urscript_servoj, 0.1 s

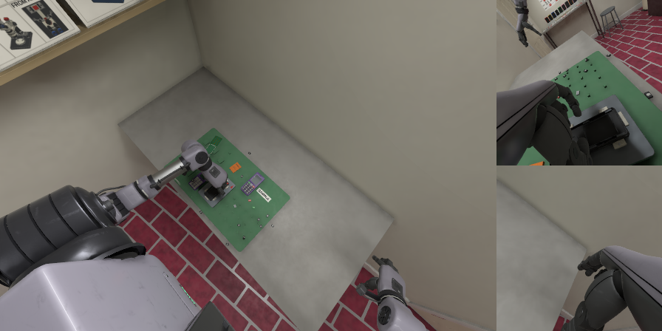R joints -9 36 105 -151 56 -170, 428 -319 131, 0 0 -100, 100 0 0, 96, tips 15 -12 123, 26 105 124, 5 106 125, -16 106 122, -40 102 103. L joints -17 29 104 65 -81 -80, 276 311 45, -6 0 -100, -11 99 0, 20, tips 15 -22 109, 23 -70 110, 5 -44 74, -11 -40 66, -27 -38 60. Torso joints 621. Base. Head 45 68. Camera 201 40 889, 27 27 -92, 70 -71 0
servoj([-0.1627, 0.6252, 1.8301, -2.6353, 0.9851, -2.9594]) # right
rq_move(0) # right
set_thumb([0.015, -0.012, 0.123]) # right
set_index([0.026, 0.105, 0.124]) # right
set_middle([0.005, 0.106, 0.125]) # right
set_ring([-0.016, 0.106, 0.122]) # right
set_little([-0.040, 0.102, 0.103]) # right
servoj([-0.2952, 0.5084, 1.8195, 1.1317, -1.4166, -1.3990]) # left
rq_move(202) # left
set_thumb([0.015, -0.022, 0.109]) # left
set_index([0.023, -0.070, 0.110]) # left
set_middle([0.005, -0.044, 0.074]) # left
set_ring([-0.011, -0.040, 0.066]) # left
set_little([-0.027, -0.038, 0.060]) # left
set_torso([0.621])
set_base([0.000, 0.000, 0.0000])
set_head([0.7768, 1.1806])

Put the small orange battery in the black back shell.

servoj([-0.1627, 0.6243, 1.8301, -2.6358, 0.9851, -2.9597]) # right
servoj([-0.3058, 0.5310, 1.8506, 1.1476, -1.4105, -1.3672]) # left
rq_move(189) # left
set_thumb([0.015, -0.017, 0.109]) # left
set_index([0.023, -0.075, 0.110]) # left
set_middle([0.005, -0.044, 0.075]) # left
